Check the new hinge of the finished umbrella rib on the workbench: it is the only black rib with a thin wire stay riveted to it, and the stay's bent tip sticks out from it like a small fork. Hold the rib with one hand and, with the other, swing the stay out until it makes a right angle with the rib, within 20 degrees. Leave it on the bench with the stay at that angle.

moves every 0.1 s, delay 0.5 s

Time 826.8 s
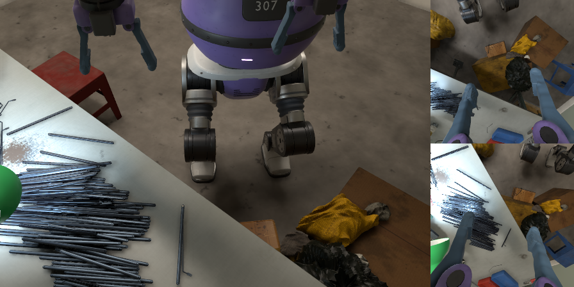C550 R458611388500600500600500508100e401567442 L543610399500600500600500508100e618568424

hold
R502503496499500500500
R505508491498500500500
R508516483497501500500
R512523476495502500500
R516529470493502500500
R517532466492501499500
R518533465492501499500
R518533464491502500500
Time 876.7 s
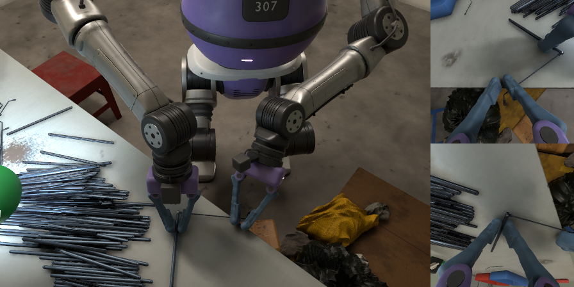C550 R482669340500595469600500498005e434589416 L512668342466569436412500547005e590624431

hold
R500501500
R500502500500500500511
hold
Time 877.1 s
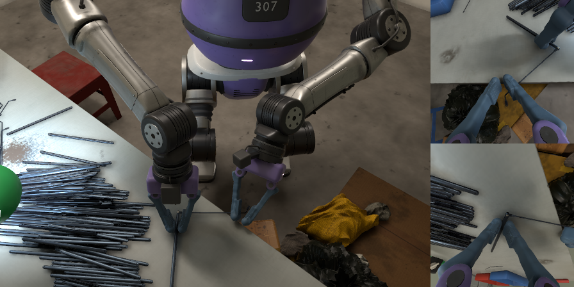C550 R482669340500595469600500498005e434589416 L512668343466570437412500547006e591625431

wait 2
R497502500 L499499499
R497496500 L499491498
R498489500500500500540 L502483499
R500478503500499500540 L510474506
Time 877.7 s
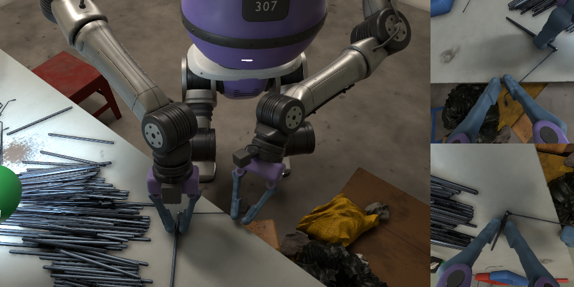C550 R482669340500595469600499499015e434589416 L512668343466569437412500547006e591625431

R501470507500500500540 L518468514
R501465514500500500540 L526467521
R500464520500500500529 L531469525501500500540
R500466521 L531471526501500500540
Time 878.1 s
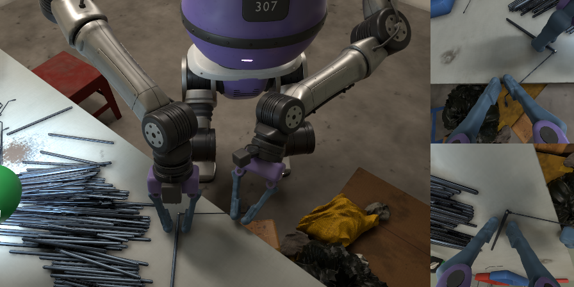C550 R482668340500595469600500498022e433588416 L512666343466569437412500547006e592624430

R500471518 L528474523500500500540
R500480513 L521482517500500500540
R500488508 L513489511501500499540
R500494504 L507494506501500499540
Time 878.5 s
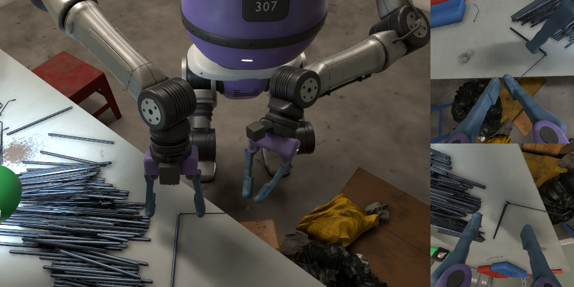C550 R482654345500595469600500499098e427580419 L521652350466569436412500547006e607623431

R500497502 L503497502500500500540
L501499501500500500525
hold
hold
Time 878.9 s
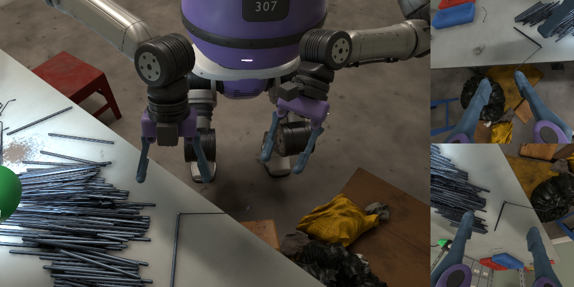C550 R482643352500595468600500499100e423575422 L532642359466569436412500547046e618622433

hold
hold
hold
hold
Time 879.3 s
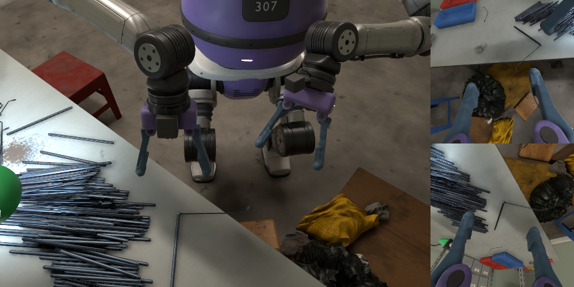C550 R482641353500595469600500499100e422575422 L533641360466570437412500547100e619621433

hold
hold
hold
hold
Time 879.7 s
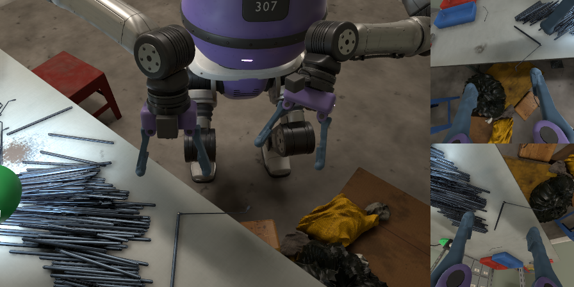C550 R482641353500595469600500499100e422575422 L533641360466570437412500547100e619621433

hold
hold
hold
hold
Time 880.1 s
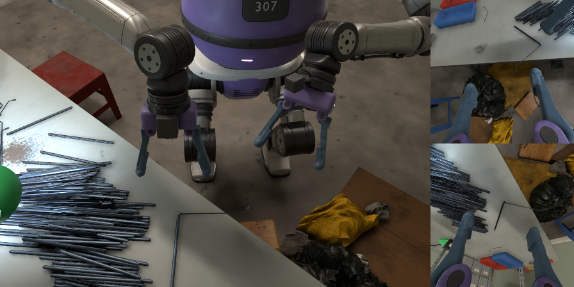C550 R482641353500595469600500499100e422575422 L533641360466570437412500547100e619621433

done
